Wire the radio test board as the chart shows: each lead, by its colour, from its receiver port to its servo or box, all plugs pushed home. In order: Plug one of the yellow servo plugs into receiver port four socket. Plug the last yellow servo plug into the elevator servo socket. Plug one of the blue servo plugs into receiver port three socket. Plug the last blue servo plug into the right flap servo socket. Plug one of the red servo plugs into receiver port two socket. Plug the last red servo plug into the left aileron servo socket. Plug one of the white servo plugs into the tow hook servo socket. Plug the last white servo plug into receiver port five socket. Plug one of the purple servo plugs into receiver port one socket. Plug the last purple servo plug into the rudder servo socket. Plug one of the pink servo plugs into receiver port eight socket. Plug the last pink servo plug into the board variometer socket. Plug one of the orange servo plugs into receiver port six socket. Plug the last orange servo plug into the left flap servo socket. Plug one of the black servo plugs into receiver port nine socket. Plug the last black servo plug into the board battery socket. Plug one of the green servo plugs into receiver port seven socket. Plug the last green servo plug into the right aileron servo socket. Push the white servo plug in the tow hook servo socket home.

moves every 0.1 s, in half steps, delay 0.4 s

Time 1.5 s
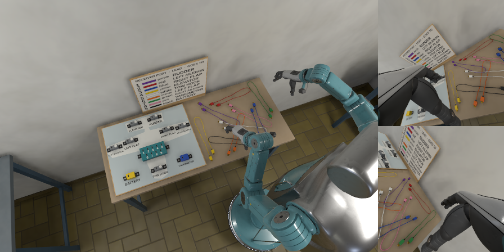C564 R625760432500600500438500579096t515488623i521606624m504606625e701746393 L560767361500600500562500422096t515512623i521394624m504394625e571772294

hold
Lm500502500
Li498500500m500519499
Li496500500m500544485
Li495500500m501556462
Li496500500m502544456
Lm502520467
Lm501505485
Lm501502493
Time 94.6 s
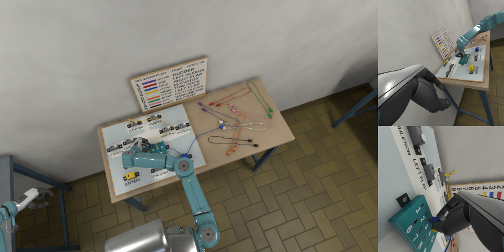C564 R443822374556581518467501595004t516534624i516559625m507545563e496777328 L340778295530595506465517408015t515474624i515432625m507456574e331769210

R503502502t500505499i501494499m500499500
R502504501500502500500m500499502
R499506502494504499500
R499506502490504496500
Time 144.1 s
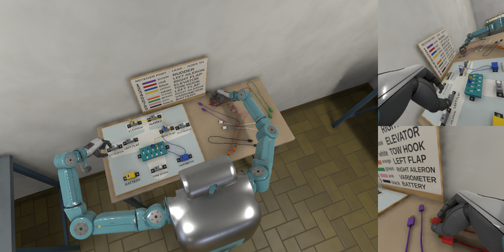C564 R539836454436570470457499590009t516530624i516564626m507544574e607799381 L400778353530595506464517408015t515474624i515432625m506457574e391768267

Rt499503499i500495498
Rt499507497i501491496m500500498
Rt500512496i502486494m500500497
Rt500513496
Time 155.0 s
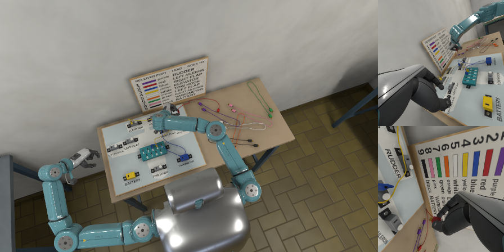C564 R479800413563575523467499594004t516534624i516561625m507545564e526760361 L383778335530595506464517408015t515474624i515432625m506457574e371768247

B474553500
B476548500
B480541500
B484533500
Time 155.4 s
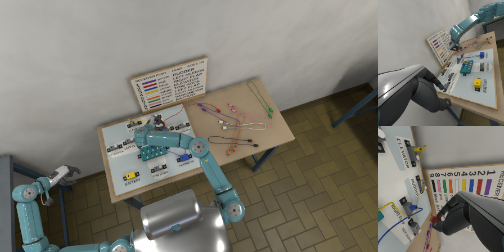C564 R459800393563574523467499594004t516534624i516561625m507545564e506760340 L362778314530595506464517408015t515474624i515432625m506457574e351768226

B488525500
B492515500
B497506500
hold
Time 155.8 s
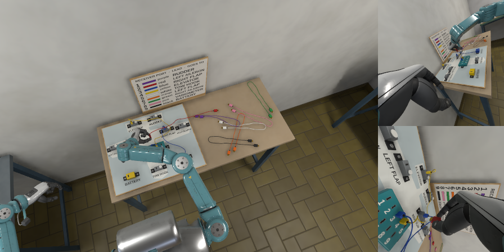C564 R443799376563574523467499594004t516534624i516561625m507545564e491760325 L346778298530595506464517408015t515474624i515432625m506457574e336768211

hold
hold
hold
hold
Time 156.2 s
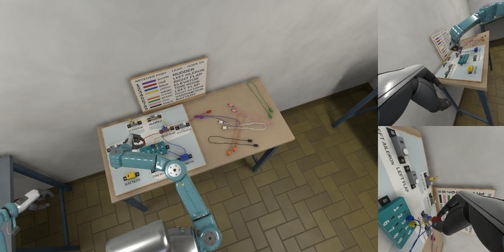C564 R438799372563574523467499594004t516534624i516561625m507545564e487760322 L341778294530595506464517408015t515474624i515432625m506457574e333768208

hold
R497542501e497536505
R494582501e494560506
R494590501t501507498i501493498e493560503
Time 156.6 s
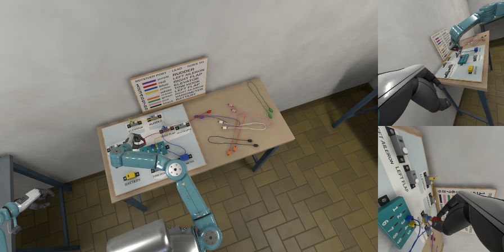C564 R439800372563574523467499594004t516534624i516561625m507545564e488760322 L342778294530595506464517408015t515474624i515432625m506457574e333768208

R497570501e496554502
R498552499e497542501
R498538499
R498520499t501506499
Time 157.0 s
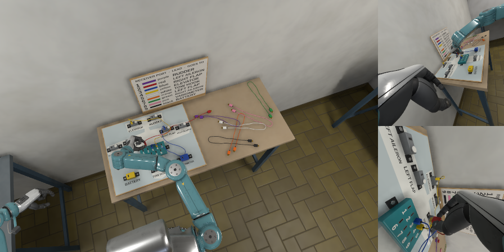C564 R438812372563574522467500594004t516534624i516561625m507545564e487769323 L342778294530595506464517408015t515474624i515432625m506457574e333768208

hold
hold
hold
hold
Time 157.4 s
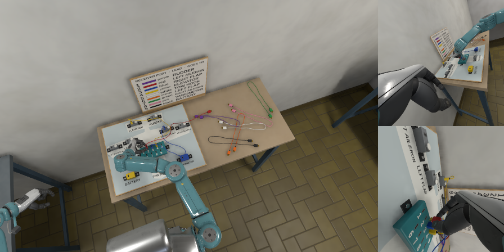C564 R437821372563574523467499594004t517534624i516561625m507545564e486775323 L342778294530595506464517408015t515474624i515432625m506457574e333768208

R500506500497496498500
R499514502496492495500
R499514502496496495500
R500510500
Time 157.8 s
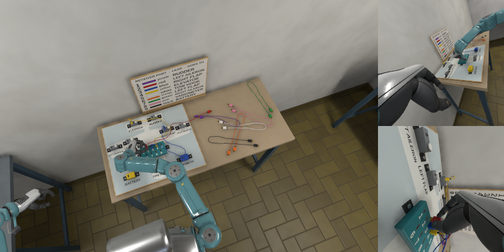C564 R437821372563574523467499594004t517534625i516561625m507545564e486775323 L342778294530595506464517408015t515474624i515432625m506457574e333768208

R500506500494502499500
R501504503490504496500
R502504501503506502500
R501504498519506507500
